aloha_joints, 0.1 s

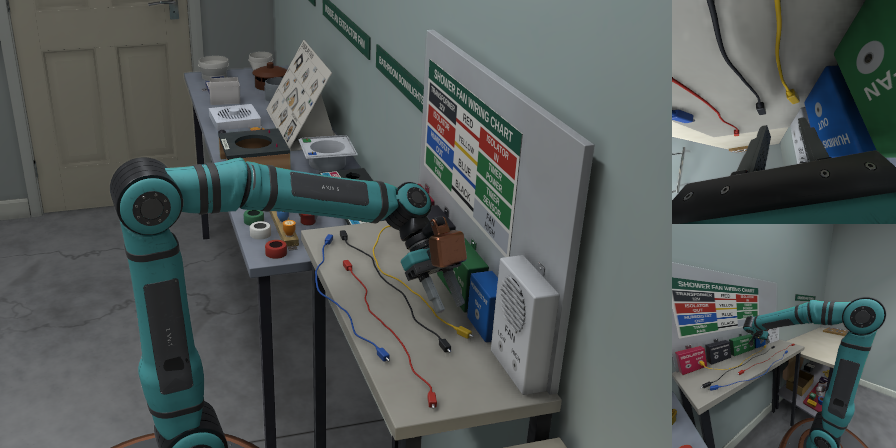R joints -12 -8 115 -50 72 97, 608 -55 69, 26 -70 -67, 94 35 0, 40. Camera 137 -1502 1019, 14 88 -46, 99 -16 0
[-0.202, -0.146, 2.008, -0.881, 1.262, 1.688, 0.36]

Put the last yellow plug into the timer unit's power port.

[-0.182, -0.161, 2.041, -0.894, 1.154, 1.618, 0.34]
